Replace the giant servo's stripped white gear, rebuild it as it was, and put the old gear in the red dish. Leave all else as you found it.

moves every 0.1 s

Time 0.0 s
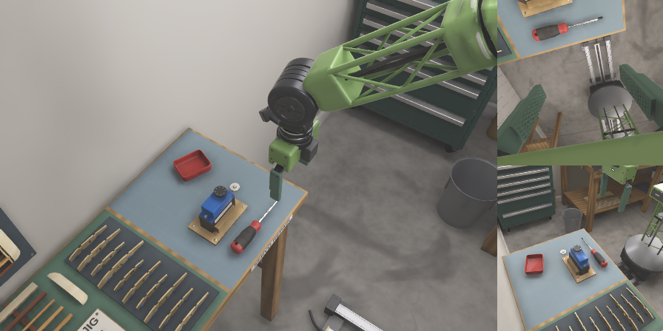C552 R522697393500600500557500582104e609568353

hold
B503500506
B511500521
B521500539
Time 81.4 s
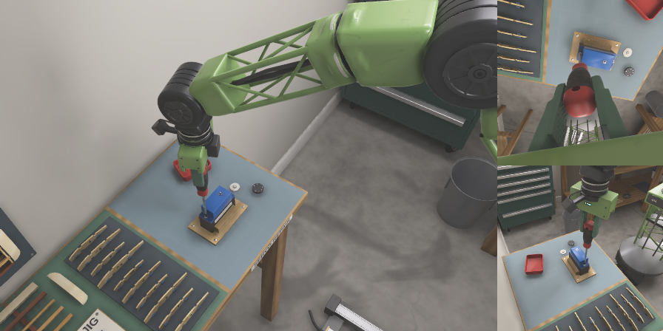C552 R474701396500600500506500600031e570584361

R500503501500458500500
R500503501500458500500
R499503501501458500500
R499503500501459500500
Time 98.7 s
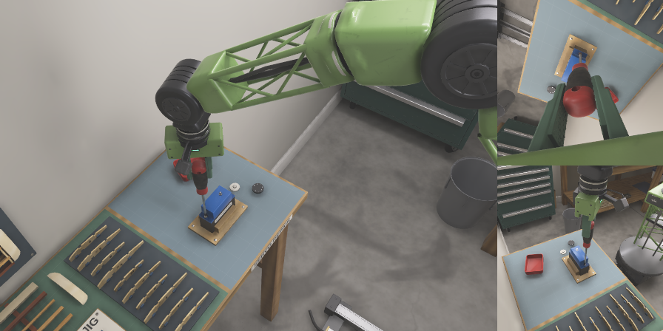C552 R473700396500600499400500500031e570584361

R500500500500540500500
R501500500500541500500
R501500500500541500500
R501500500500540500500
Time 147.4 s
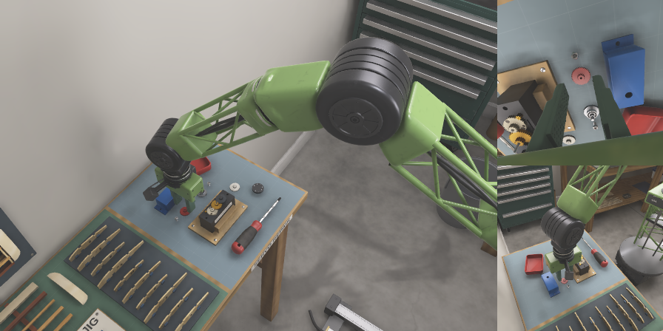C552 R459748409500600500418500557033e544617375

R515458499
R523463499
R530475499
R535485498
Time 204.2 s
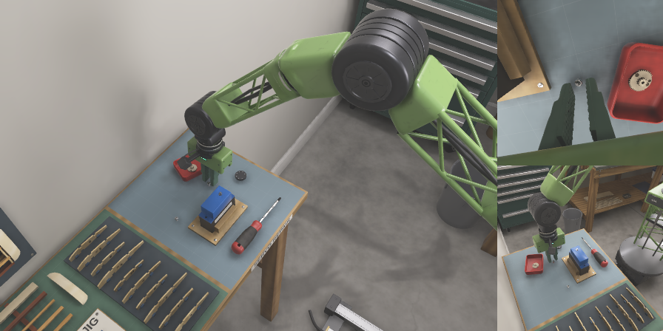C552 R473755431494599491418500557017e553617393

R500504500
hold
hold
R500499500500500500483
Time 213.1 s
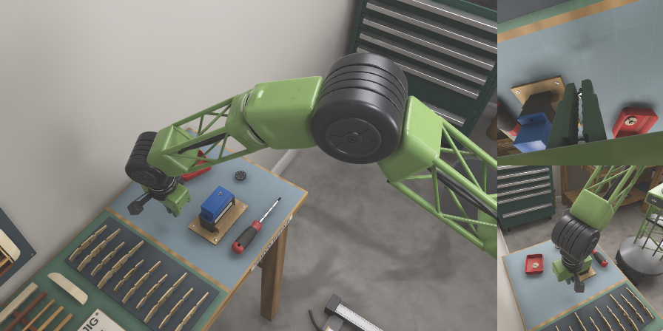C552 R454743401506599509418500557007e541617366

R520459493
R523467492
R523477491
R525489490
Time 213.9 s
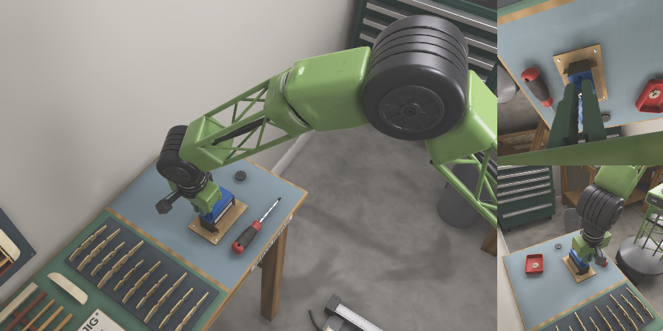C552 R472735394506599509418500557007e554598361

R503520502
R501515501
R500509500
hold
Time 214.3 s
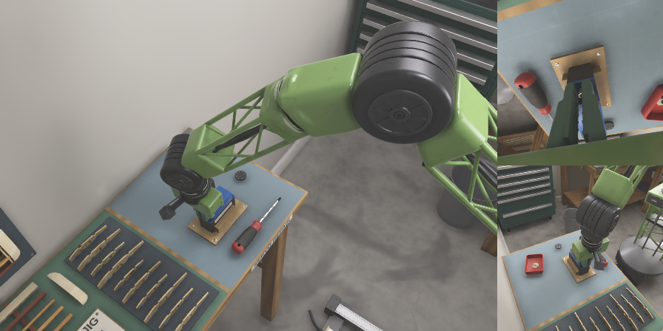C552 R473740395506599509418500557007e552601362

R499501500
hold
hold
R500502500
R500504500
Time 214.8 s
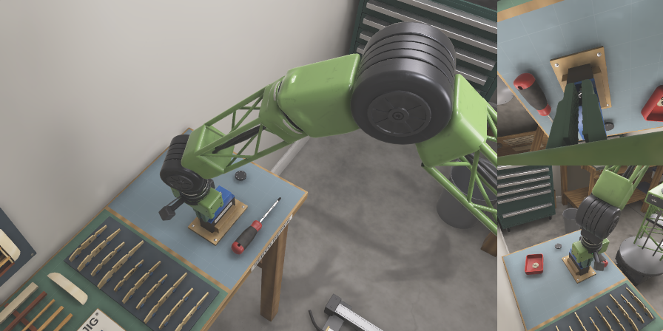C552 R473741395506599509418500557007e552602362

R500505500
R500505500
hold
hold
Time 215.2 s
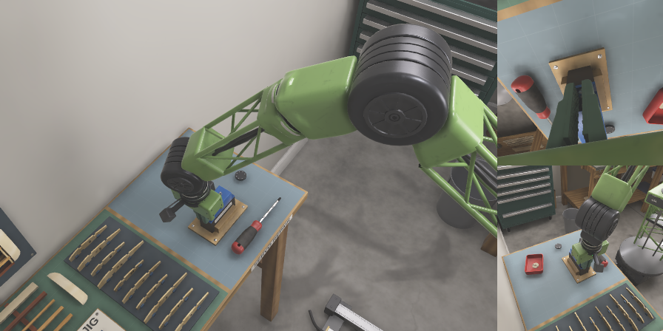C552 R473743395506599509418500557007e551603363

hold
R500501500
R500501500500500500510
R500501500
hold
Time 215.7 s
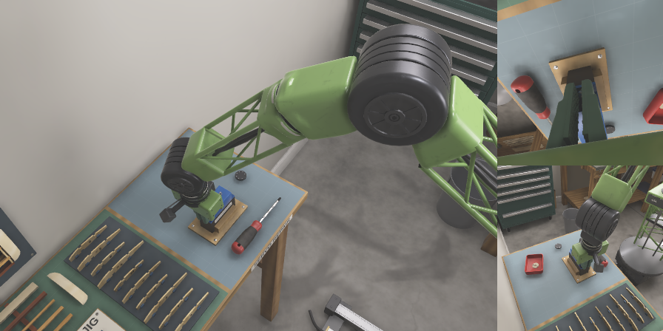C552 R473743395506599509418500557007e551603363

hold
hold
hold
R500499500
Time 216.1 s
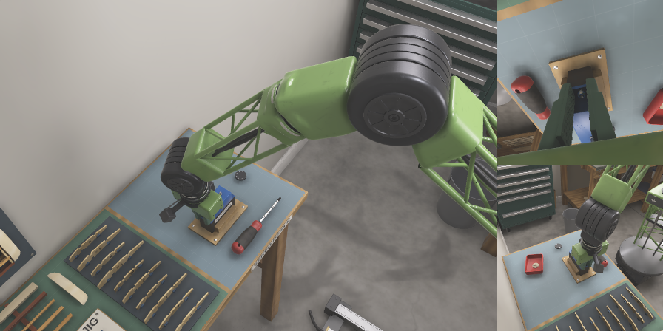C552 R473743395506599509418500557018e551603363

R500492500
R500483499
R500473498
R501469497501500499500
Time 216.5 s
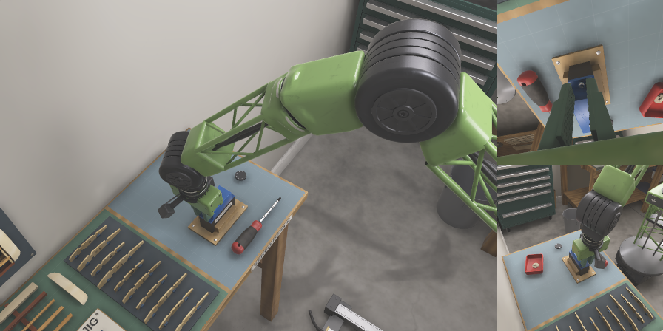C552 R473736394506599509418500557018e554599362

R509475496505501497500
R518487493509501494532
R529494489513501490500
R537496488518501487500
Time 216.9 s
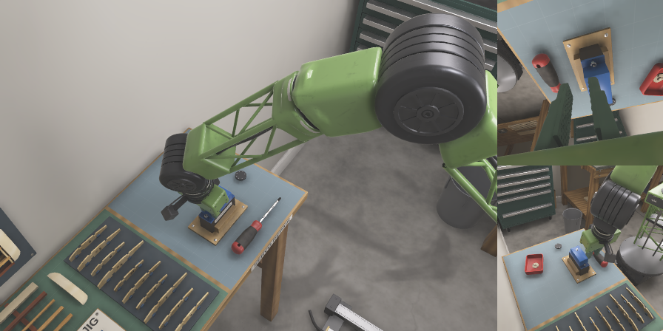C552 R480729391515597521419500558028e557594355

R535500490521501485500
R529503493522501483500
R522508497524501481500
R517509498525500481500
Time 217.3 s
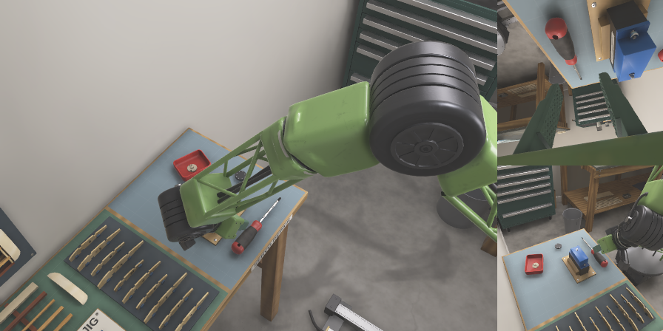C552 R493730388537579549420500559050e551598344

R512509498521500485500
R509508499515500490500
R505511500508500494500
R501513500
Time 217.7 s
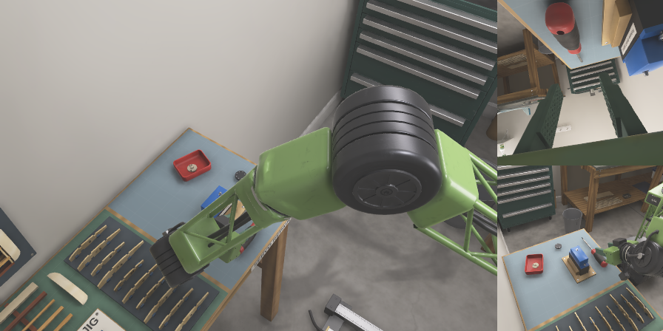C552 R497734388548559565419500559050e541608338

R500508500
R500502500
hold
hold
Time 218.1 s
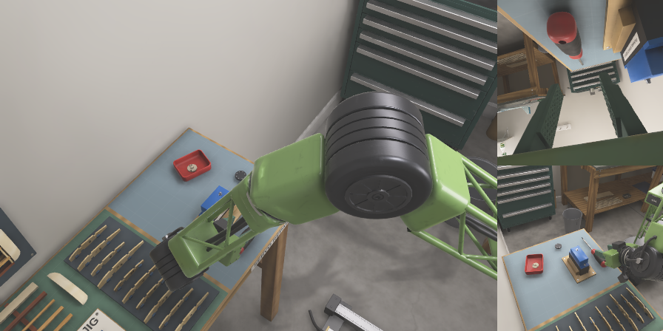C552 R497736388548558565419500559050e540610338

R501508500
R502518500
R501531500
R501538499500499500500
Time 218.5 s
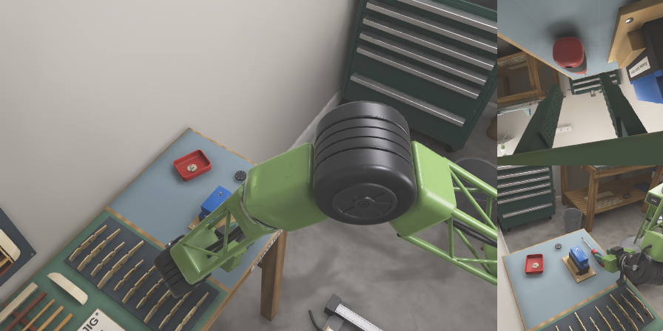C552 R498745388548558565419500559050e537614338

R501532499
R501521500
R500509500
hold
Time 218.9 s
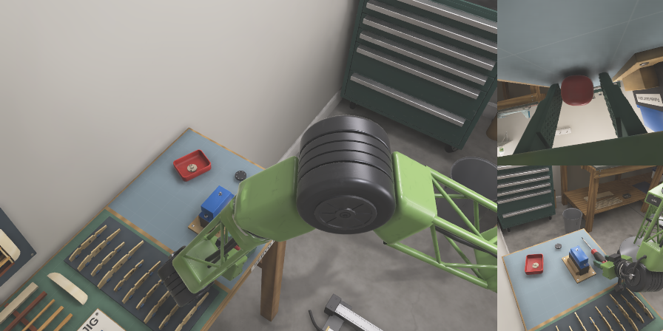C552 R498753388548558566419500559050e532621339

hold
R500500500500500500460
R500501500500500500460
R500500500500500500460
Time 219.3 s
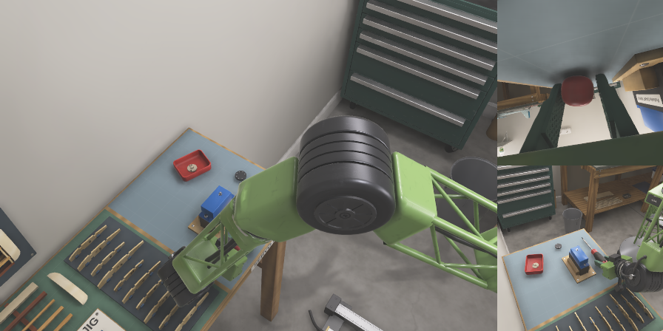C552 R498754388548558566419500559035e532621339

R500499500500500500460
R500500500
hold
hold
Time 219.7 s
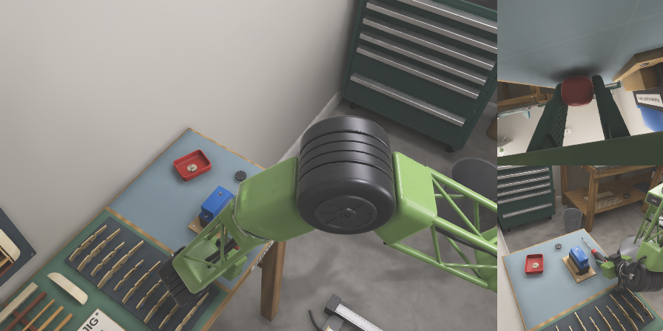C552 R498754388548558566419500559032e532621339

hold
R500493500498500501500
R500485500496500503500
R499476499491500507500
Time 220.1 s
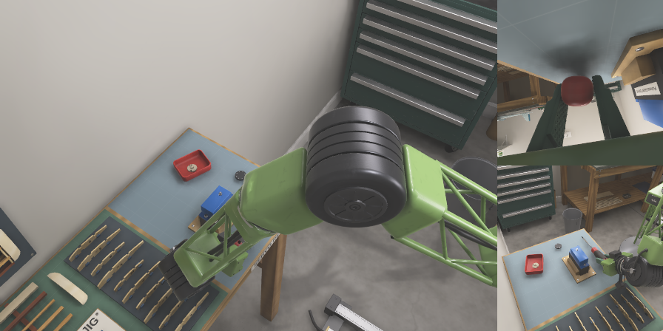C552 R498749387545563563419500558032e535617339

R497470496487500510500
R496464494481500513500
R495462492477500516500
R496462494474501518500
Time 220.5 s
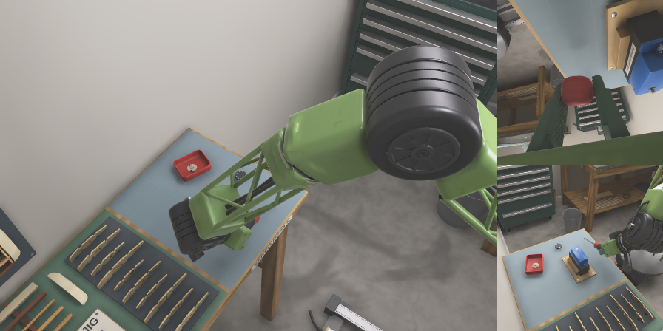C552 R496736385532583545419500559032e552597344

R498463497473500519500
R500468501475500518500
R502473503477500517500
R503478505479500515500
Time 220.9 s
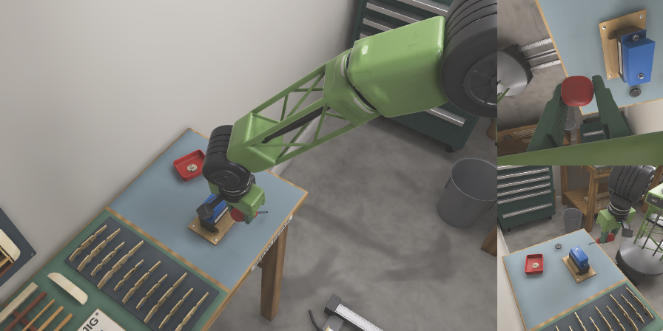C552 R496721385504600506419500559032e572580354

R505482507480500514500
R505485507481500513500
R506488508481500513500
R507490509481500514500
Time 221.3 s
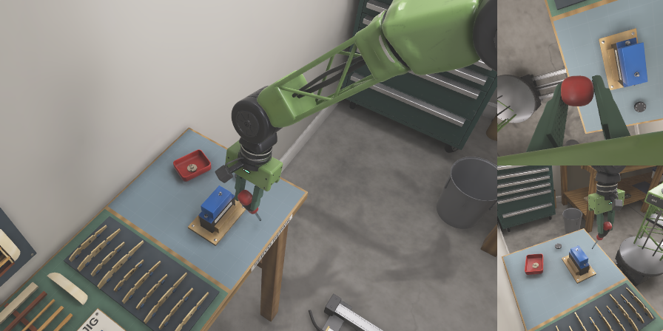C552 R498715388487597482419500559032e584575364

R508492511481500514500
R508495511480500514500
R508498512478500515500
R508501512480500514500
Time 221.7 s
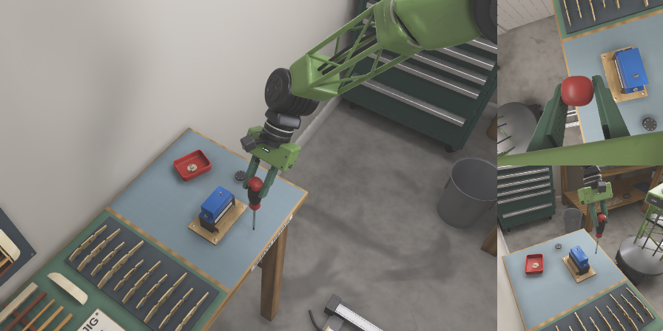C552 R502712393465580452419500559032e589576378

R506504509485500511500
R503508505491500506500
R502511502
R501510500501500499500
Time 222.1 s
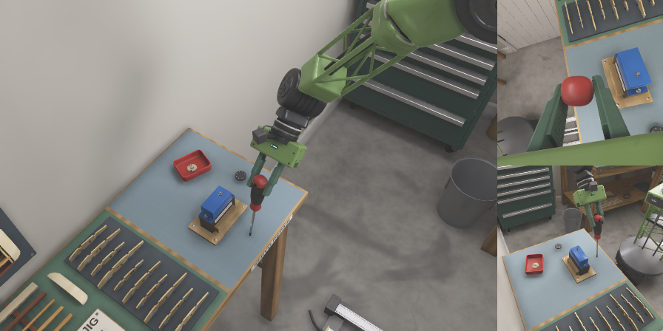C552 R503716395459572444419500559032e588581387

R500506500505500497500
R501505501509500493500
R502506502514500489500
R503507502516500487500
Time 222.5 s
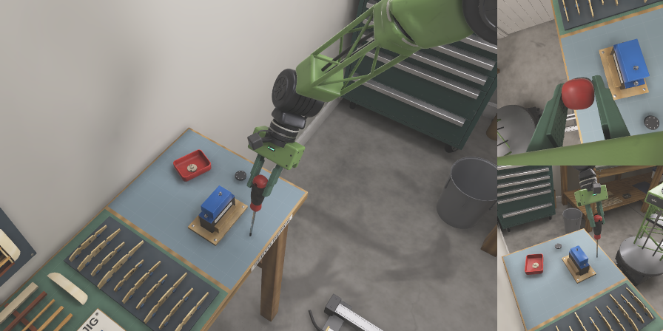C552 R504716396466582455419499559032e589578383

R503506502517500487500
R503506503517500486500
R502505502517499486500
R502504502515499488500
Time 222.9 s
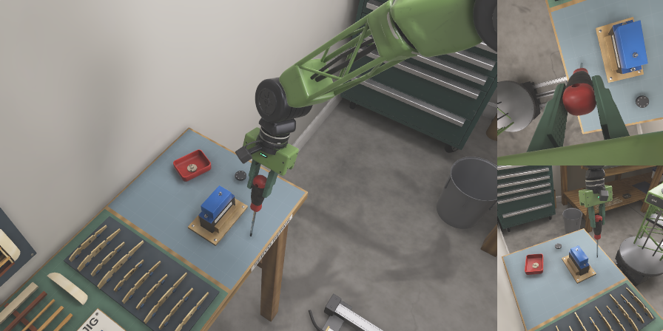C552 R505717397481595475419500558031e588575374

R502504503513500490500
R502504502509500493500
R501503502505500495500
R501503501503500497500
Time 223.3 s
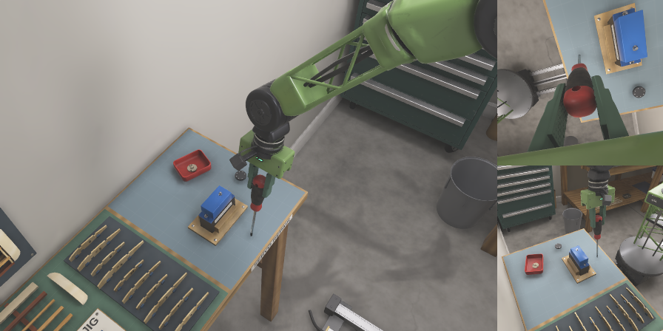C552 R505717398488598483419500559031e586575370

hold
hold
R500496501
R500488500502498498500
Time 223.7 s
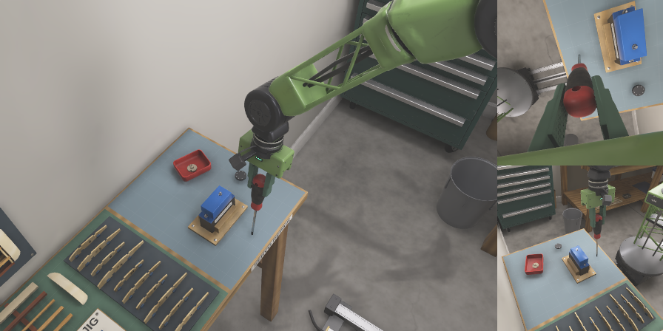C552 R505716398489598484419500558031e586575369

R496477498503491498500
R493470498505484498500
R491462497507478497500
R490456495508474497500
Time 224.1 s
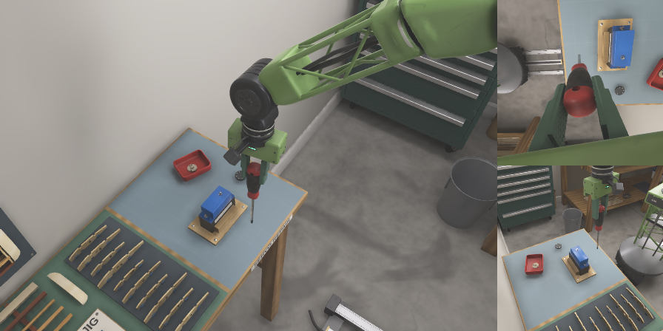C552 R502702396496600491406500535031e589571364

R491459495508474499500
R492469499506476500500
R490481508504477500500
R486490517502475500500
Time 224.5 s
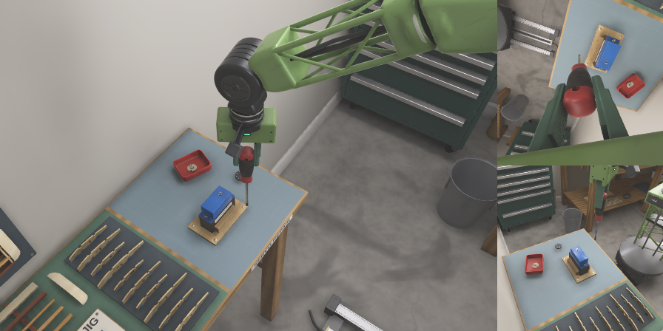C552 R498690398499600498400499498031e591569359

R480497527501470500500
R476499533500467500500
R477502532500469500500
R482502526500472500500
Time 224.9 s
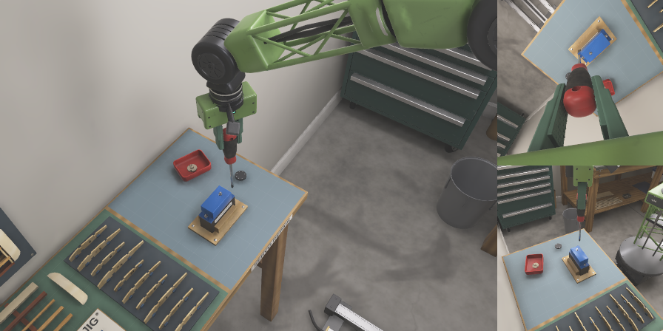C552 R488690411500600498412499453031e583576366

R489506516500475501500
R493512507500477501500
R497515501501479500500
R498516498501481500500
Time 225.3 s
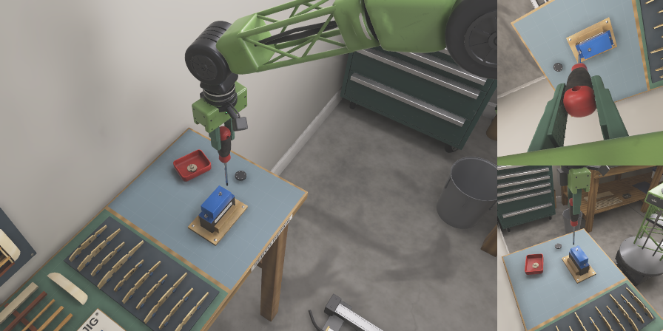C552 R486695414500600498433499426031e579580370

R499514499500487500500
R500510500
R501505500
R500501499500500500500
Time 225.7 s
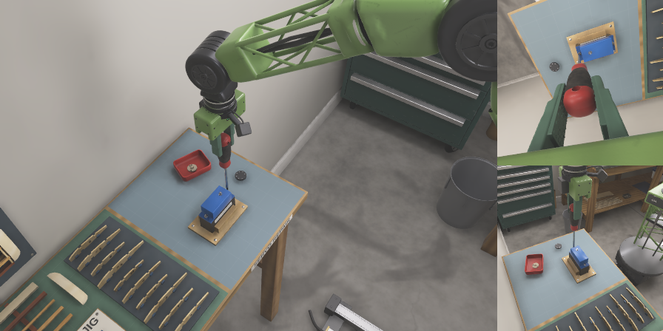C552 R485699414500600498439499421031e577581370

R500499500
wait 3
R500500500
R500502499
R500505499
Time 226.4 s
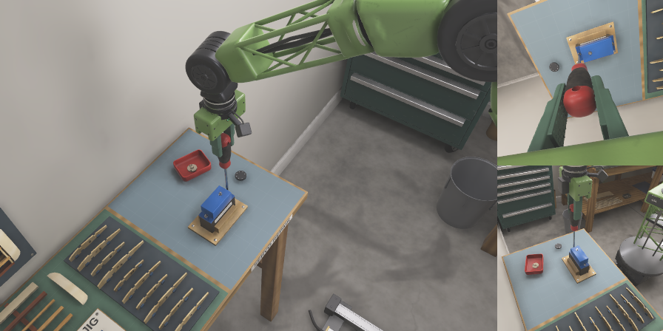C552 R485699413500600498439499421031e577581370

R500507500
R500505500
R500502500
hold
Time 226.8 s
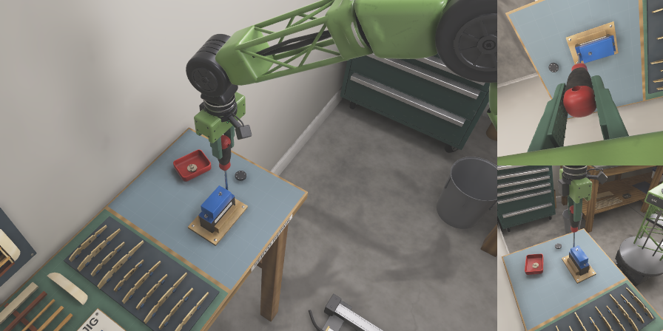C552 R485700413500600498439499421031e577582371

hold
R500502500500517500500
R500503500500534500500
R501503501500541500500
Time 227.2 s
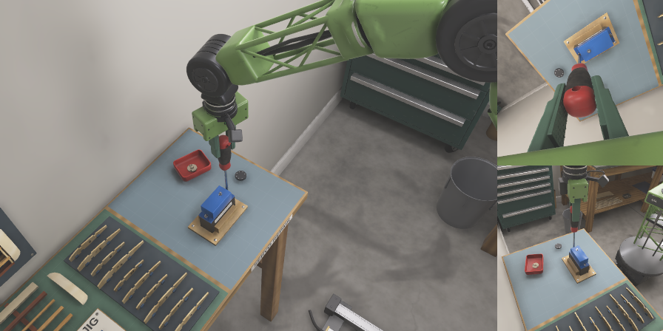C552 R485700414500600498417499444031e577582370

R501503501500541500500
R500503500500541500500
R500503500500541500500
R500503500500540500500
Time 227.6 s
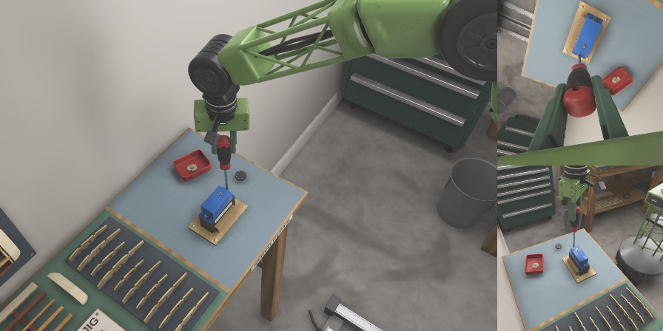C552 R486700414499600499400499502031e577581370

R501503500500540500500
R501503500500540500500
R501503500500540500500
R500503500500541500500
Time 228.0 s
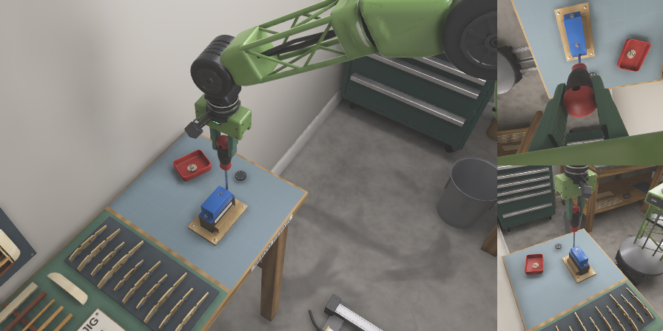C552 R486700414498600500418498558031e578580370

R500503500500541500500
R500503500500540500500
R500503500500540500500
R500503500500541500500
